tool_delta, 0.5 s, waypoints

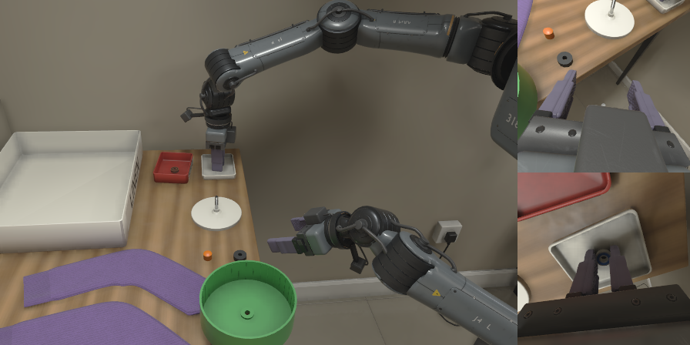R -78 633 977, 0 100 0, 9 0 100, 20. L 90 593 657, -65 57 51, 61 0 79, 75. Base. Camera 649, 3 56 83, 100 -5 0

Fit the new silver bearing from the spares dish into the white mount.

R496456449500500499480 L500500500500500500499 B500500500
